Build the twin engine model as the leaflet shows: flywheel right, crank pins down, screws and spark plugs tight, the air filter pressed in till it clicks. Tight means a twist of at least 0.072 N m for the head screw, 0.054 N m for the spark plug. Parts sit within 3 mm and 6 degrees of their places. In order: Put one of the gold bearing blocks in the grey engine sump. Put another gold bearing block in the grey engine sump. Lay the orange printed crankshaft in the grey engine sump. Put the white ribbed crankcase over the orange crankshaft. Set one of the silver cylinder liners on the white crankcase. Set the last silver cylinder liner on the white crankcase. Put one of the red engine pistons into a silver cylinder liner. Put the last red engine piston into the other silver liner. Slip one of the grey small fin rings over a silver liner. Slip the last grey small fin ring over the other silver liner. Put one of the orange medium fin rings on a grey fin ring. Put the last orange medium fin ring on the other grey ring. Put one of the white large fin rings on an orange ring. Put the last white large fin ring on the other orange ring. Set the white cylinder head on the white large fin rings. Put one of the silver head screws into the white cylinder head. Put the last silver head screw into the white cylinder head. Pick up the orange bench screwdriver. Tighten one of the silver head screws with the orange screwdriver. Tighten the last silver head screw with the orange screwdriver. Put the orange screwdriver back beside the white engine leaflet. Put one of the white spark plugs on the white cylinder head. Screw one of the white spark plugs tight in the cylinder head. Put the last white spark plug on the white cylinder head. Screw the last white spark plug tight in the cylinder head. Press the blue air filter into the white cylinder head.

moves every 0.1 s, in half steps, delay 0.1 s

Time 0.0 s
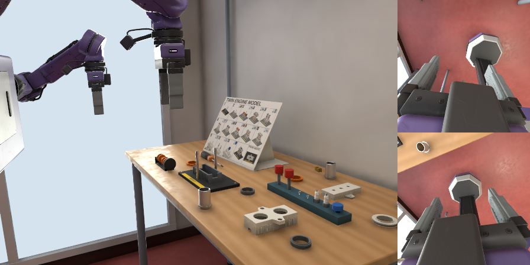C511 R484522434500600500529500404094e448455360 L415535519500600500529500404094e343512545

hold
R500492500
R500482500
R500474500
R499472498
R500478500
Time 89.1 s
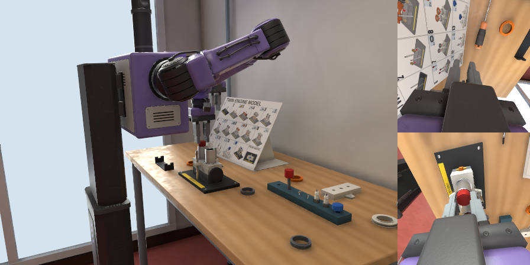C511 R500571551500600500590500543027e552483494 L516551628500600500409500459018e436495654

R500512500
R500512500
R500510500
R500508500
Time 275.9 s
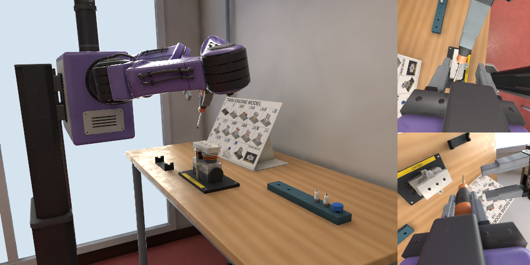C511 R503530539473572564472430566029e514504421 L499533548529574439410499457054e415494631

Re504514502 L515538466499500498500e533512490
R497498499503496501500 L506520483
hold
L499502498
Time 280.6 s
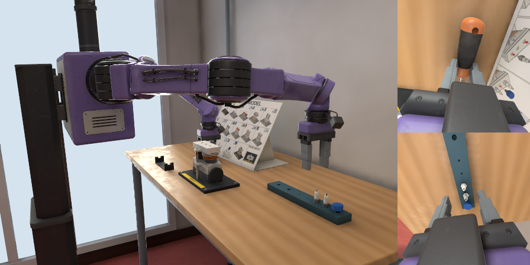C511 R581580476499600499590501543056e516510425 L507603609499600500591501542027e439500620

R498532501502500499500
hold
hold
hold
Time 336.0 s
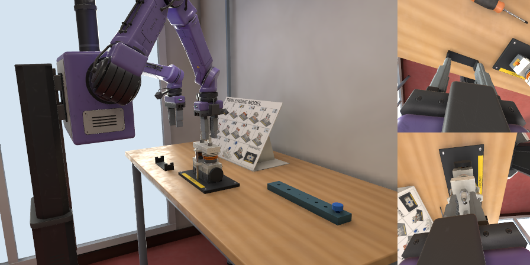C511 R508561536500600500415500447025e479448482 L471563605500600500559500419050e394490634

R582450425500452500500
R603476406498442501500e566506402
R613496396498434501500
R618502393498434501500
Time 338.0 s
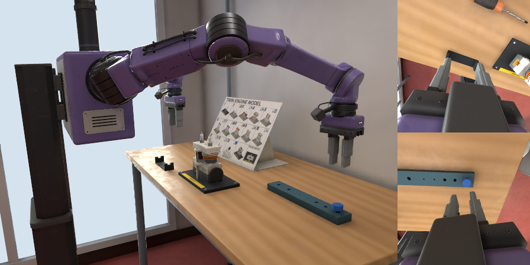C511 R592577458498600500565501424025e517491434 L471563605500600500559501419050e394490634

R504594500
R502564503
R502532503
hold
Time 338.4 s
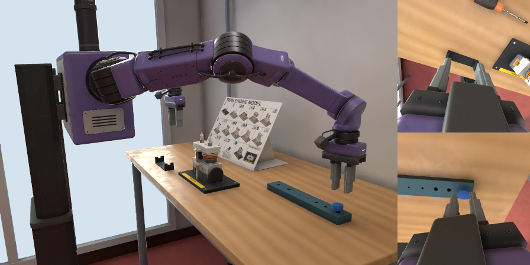C511 R592587458499600500565501424025e519498437 L471563605500600500559500419050e394490634

hold
hold
R490512494499500498520 Le496510500
R482524489
R479540487
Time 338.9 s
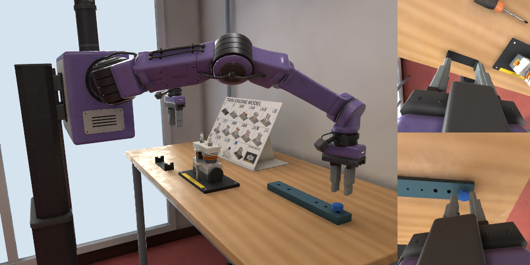C511 R592588458500600500565500424042e519498435 L471564605500600500558501419050e394491634

R485546490
R491550492
R495542496
hold
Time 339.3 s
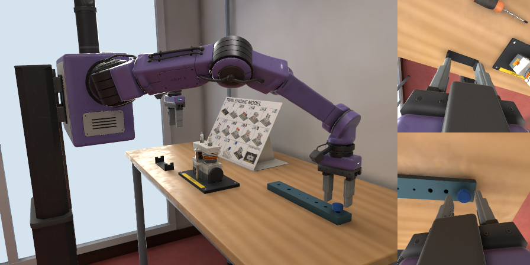C511 R589597456500600500565500424045e519501435 L471563605500600500559500419050e394491634

R500510500
R500502500
hold
hold
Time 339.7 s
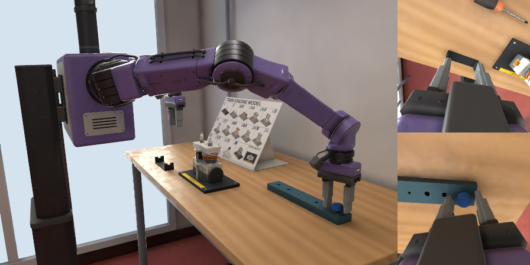C511 R589598456500600500565500424045e519502435 L471563605500600500559500419050e394491634

hold
R500500500500500500460
R500500500500500500460
R500500500500500500464
hold
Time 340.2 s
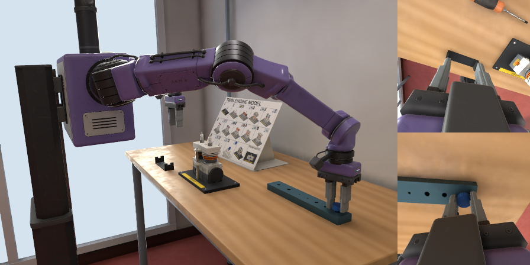C511 R589598456500600500565500424026e519502436 L471563605500600500559500419050e394491634

R500486500
R500462500
R494426506500498500500
R485390513500494500500
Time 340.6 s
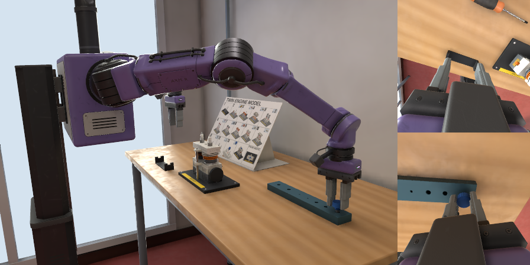C511 R589593457500600500565500424026e519498434 L471563605500600500559501419050e394491634

R468372532500488500500e470422464
R447374551501478502500e465422463
R425394575501468502500e464430470
R408418592499460503500e468438481
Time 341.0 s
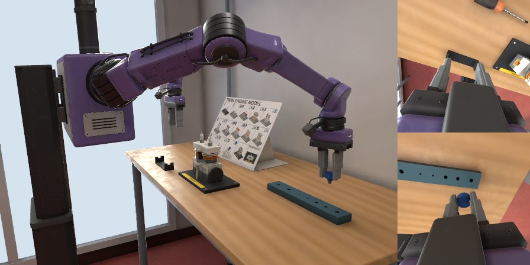C511 R580571466501600500575499434026e513485428 L471563605500600500559501419050e394491634

R396442604499456503500
R390458609499452503500
R386464611501452502500
R387468613501450502500e489464520
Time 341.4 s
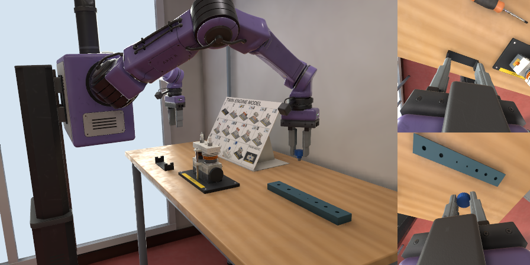C511 R565564482501600500588499453026e509476428 L471563605500600500559501419050e394491634

R387468613501452502500e491466528
R387468613499452503500e494468538
R387468613501452502500e496470546
R387468613501450502500e497470555
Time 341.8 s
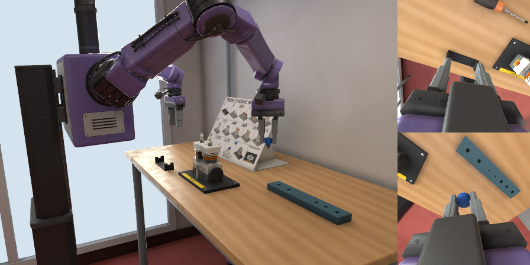C511 R546559500500600500598500479026e508470434 L471563605500600500559501419050e394491634

R387468613500450500500e496472562
R386468611500450500500e496472569
R386468611501452502500e494476575
R386468611501452502500e493478580
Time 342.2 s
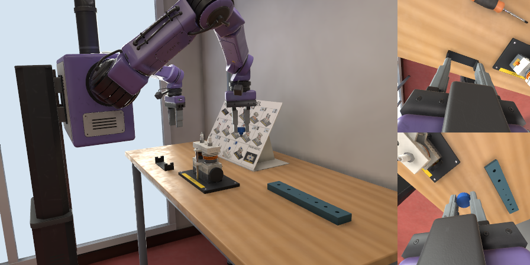C511 R528553519501600500600499508026e507465445 L471563605500600500559501419050e394491634

R387478613501452502500e493486589
R387492613501452502500e493494596
R400524599501458502500e497510596
R424562576501468502500e506526587
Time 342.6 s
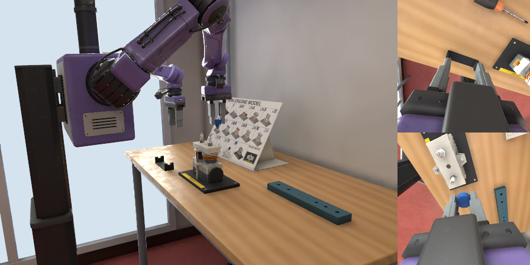C511 R508552539501600499593500537026e505464461 L471563605500600500559501419050e394491634

R453582547501480502500
R476578523
R491556508503496501500
hold
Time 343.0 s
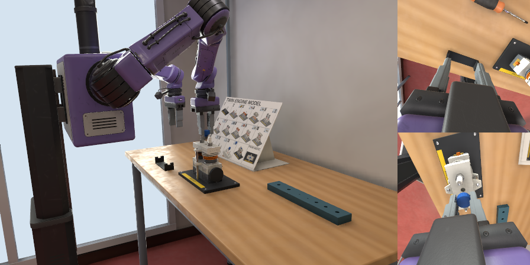C511 R503563544500600499590500543026e507469470 L471563605500600500559501419050e394491634

hold
R498502501
hold
hold
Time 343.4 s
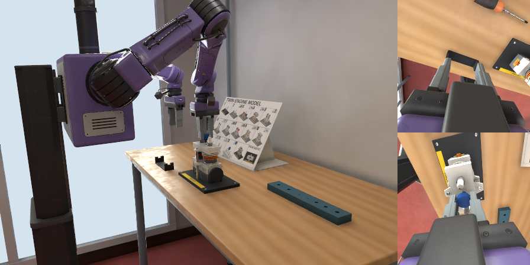C511 R503565544500600500590500543026e507469471 L471563605500600500559500419050e394491634

R502502499
R501504497500498500500
R502508496
R501512497
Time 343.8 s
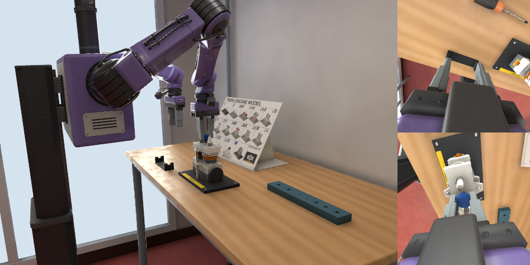C511 R503566544500600500590500543026e508469470 L471563605500600500559500419050e394491634

R501512497
R499512498
R499512498
R500512500
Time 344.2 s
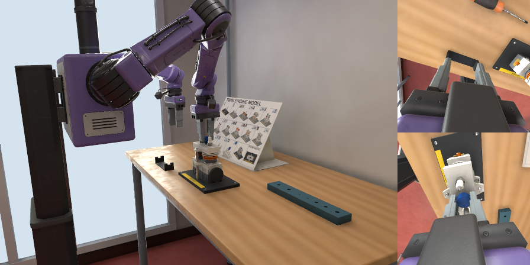C511 R503568543500600500590500543026e508470471 L471563605500600500559500419050e394491634

R500512500
hold
hold
hold
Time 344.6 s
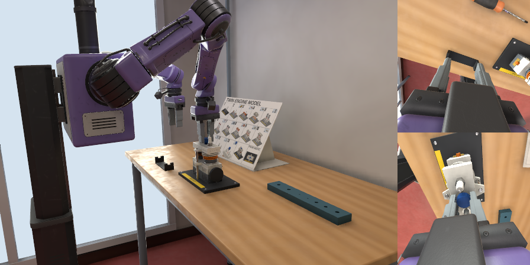C511 R503568543500600500590500543026e508470471 L471563605500600500559500419050e394491634

R500510500
R502514499
R502518499
R502522499
R502522499
R502526499498500501500
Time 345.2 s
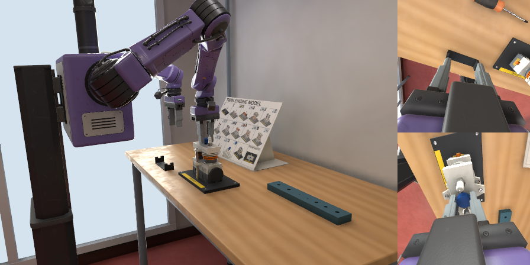C511 R503569543500600501590499543026e508471472 L470563605500600500559500419050e394491634

hold
R502524499
R502518499
R502510499
R502504499
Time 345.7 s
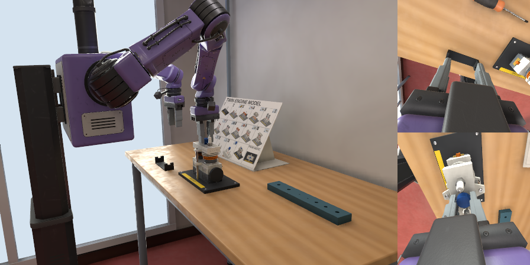C511 R503569543500600501590499543026e508470472 L470563605500600500559500419050e394491634

R502498499e503504498
hold
hold
hold
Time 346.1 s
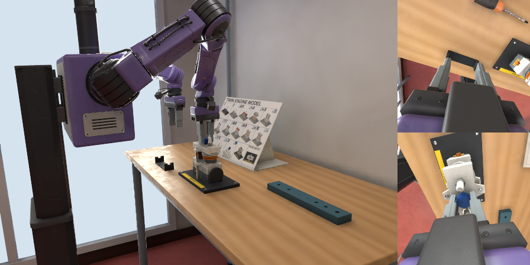C511 R503569543500600500590500543026e508471471 L471563605500600500559500419050e394491634

hold
R502498499498500501537
hold
hold
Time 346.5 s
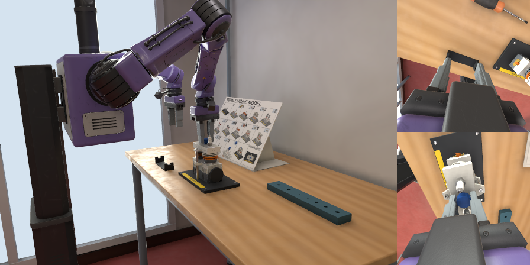C511 R503568543500600500590500543059e508471471 L471563605500600500559500419050e394491634

hold
R498500501
hold
R500496500
R500480500
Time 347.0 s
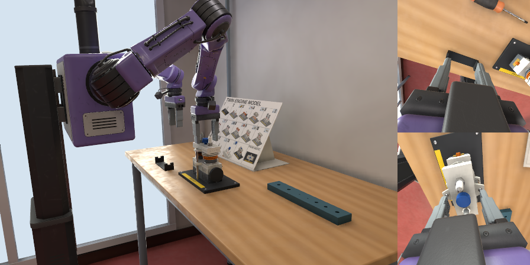C511 R503568543500600500590500543063e508471471 L471563605500600500559500419050e394491634

R503462494503500501500
R518464462515500503500
R533480428529498506500e524508362
R544510403538498510500e531536325
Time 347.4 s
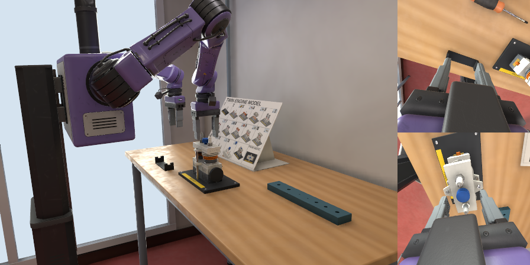C511 R506563539499600507590498544063e509469461 L471564606500600500559500419050e394491634

R544536401539498512500e527562323 L502498496500500500500
R536562417533500509500e519572360
R523580440525500507500
R512590465514500504500
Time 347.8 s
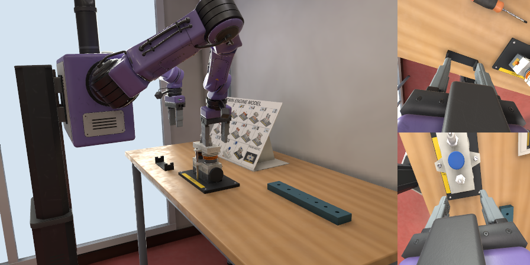C511 R512570525493596526590495543063e513480435 L471563605500600500558500419050e394491634

R505588481506500503500
R504574491
R502558496
R501546502
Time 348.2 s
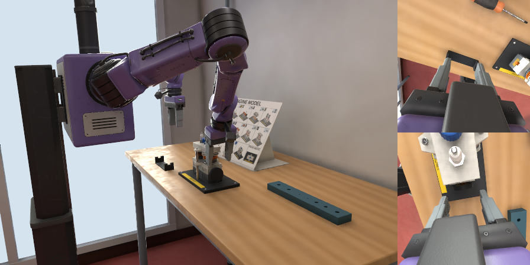C511 R513584522492595530590494543063e516486435 L471563606500600500559500419050e394491634

R498542508e513522523
R496546514
R496550516
R496546514
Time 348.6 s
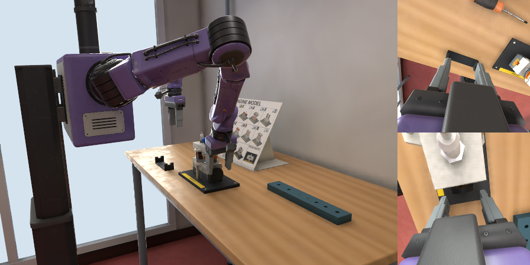C511 R513591523492595530590494543063e518490440 L471563605500600500559500419050e394491634

R497536511502500499500
R497522506
hold
hold
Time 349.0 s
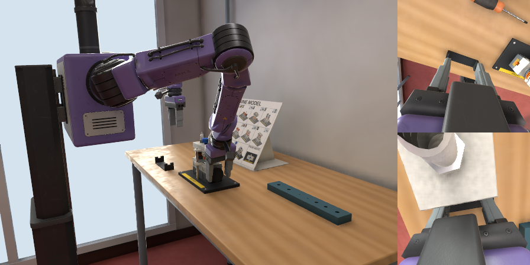C511 R512597525492595530590494543063e519492443 L471563605500600500559500419050e394491634

hold
R500500500500500500460
R500498500500500500460
R500498500500500500460
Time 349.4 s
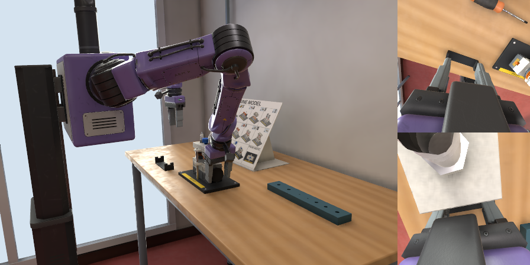C511 R512597525492595530590494543051e519492443 L471563605500600500559500419050e394491634

R500498500500500500490
R500500500500500500490
R500500500500500500490
hold
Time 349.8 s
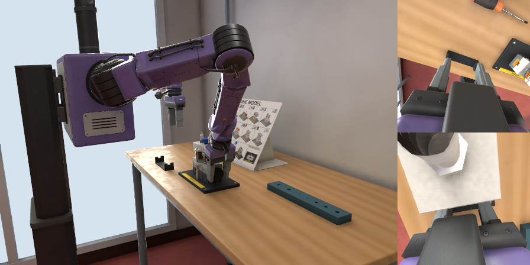C511 R512597525492595530590494543051e519492443 L471563605500600500559500419050e394491634

hold
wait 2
R499500498498500504509
R499498498495502507500
R497498499495502512500
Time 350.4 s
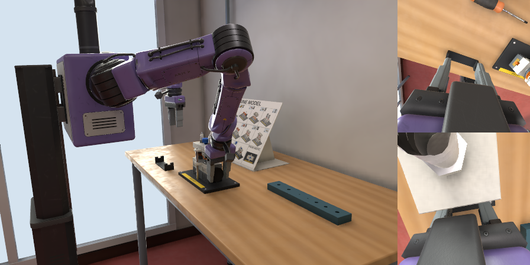C511 R512597525490595529590496543051e519492443 L471563605500600500559500419050e394491634

R497498499494502513500
R497500499494504513500
R497500499495504512500
hold
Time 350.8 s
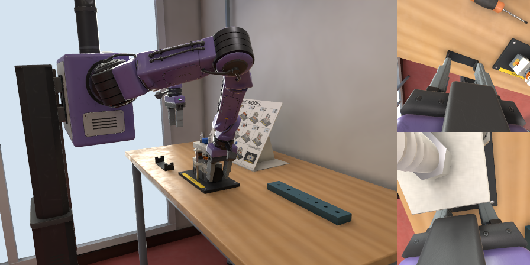C511 R512597525483595526591505542051e520494444 L471563605500600500559500419050e394491634

hold
hold
hold
R499500498498500501512
hold
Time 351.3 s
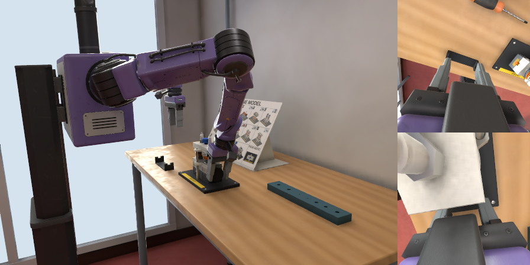C511 R512597525482595526591506541059e520494444 L471563605500600500559500419050e394491634

hold
hold
R502486496
R507462492
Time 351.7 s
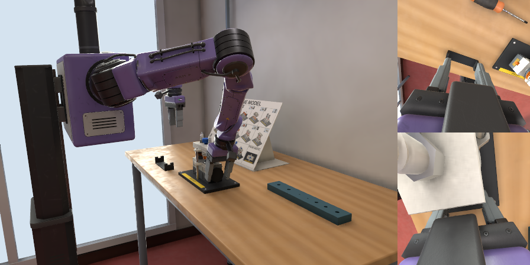C511 R512597524482595525591506541063e520494444 L471563605500600500559500419050e394491634

R510444485
R512440484e487478457
R510444481
R512448477
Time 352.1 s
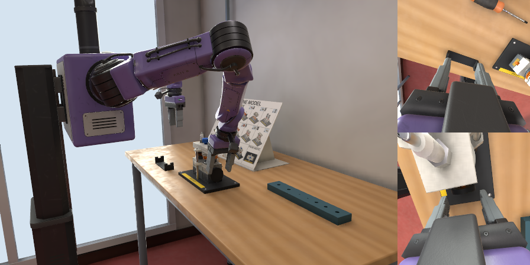C511 R514586521482595525591506541063e518490437 L471563605500600500559500419050e394491634

R514440464 L500500500
R519422450
R523402436
R525390428e449486400
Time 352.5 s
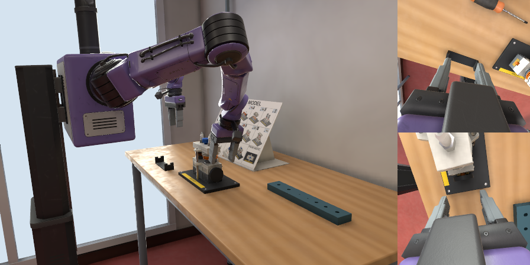C511 R517575514482595526591506541063e513486426 L471563606500600500559500419050e394491634

R525390428
R522400434
R520418447
R514440460
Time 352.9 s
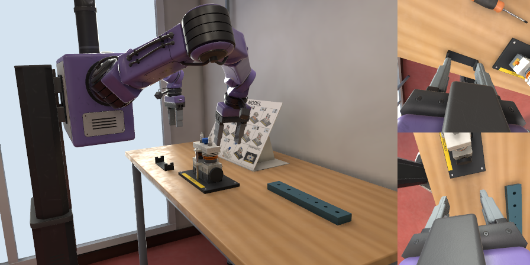C511 R520558503482595526591506541063e504486412 L471563605500600500559500419050e394491634

R509462476
hold
R501494495
hold
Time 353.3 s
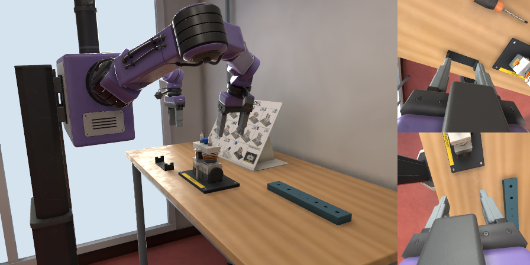C511 R522553500482595525591506541063e502486409 L471563605500600500559500419050e394491634

hold
hold
hold
hold
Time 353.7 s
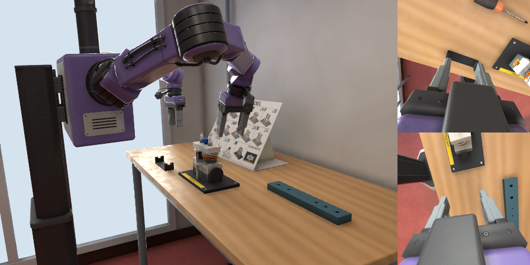C511 R522553500482595525591506541063e502486409 L471563605500600500559500419050e394491634

hold
hold
hold
hold
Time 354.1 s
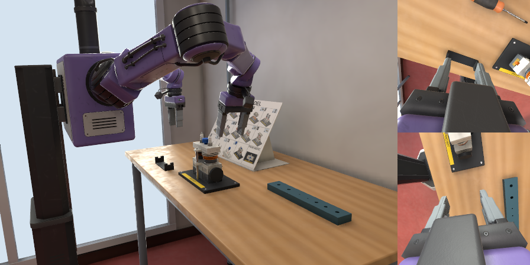C511 R522553500482595525591506541063e502486409 L471563605500600500559500419050e394491634

done
